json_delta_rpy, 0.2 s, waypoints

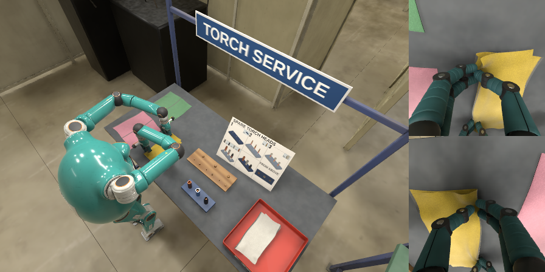R 304 75 868, 0 -1 -100, 2 100 -1, 2, tips 0 -13 146, 12 6 147, -12 8 148. L 483 73 868, -1 -3 -100, -1 -100 3, 0, tips 0 3 142, 12 -7 144, -12 -4 144. Base. Camera -1 -768 2166, 42 40 -82, 70 -72 0

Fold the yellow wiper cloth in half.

{"right": {"position": {"x": -0.1, "y": -0.2, "z": -1.8}, "rotation": {"roll": 0.1, "pitch": 0.1, "yaw": 0.0}, "grip": 0.00, "thumb": {"thumb_x": 0.0, "thumb_y": 22.1, "thumb_z": -11.0}, "index": {"index_x": 0.0, "index_y": -17.0, "index_z": -7.6}, "middle": {"middle_x": 0.0, "middle_y": -18.6, "middle_z": -9.1}}, "left": {"position": {"x": 0.6, "y": -0.9, "z": -2.0}, "rotation": {"roll": -0.1, "pitch": -0.1, "yaw": 0.1}, "thumb": {"thumb_x": 0.0, "thumb_y": -16.0, "thumb_z": -9.0}, "index": {"index_x": 0.0, "index_y": 14.8, "index_z": -7.0}, "middle": {"middle_x": 0.0, "middle_y": 11.9, "middle_z": -6.0}}, "base": {"forward": 0.0, "left": 0.2, "turn_left": 0.0}}
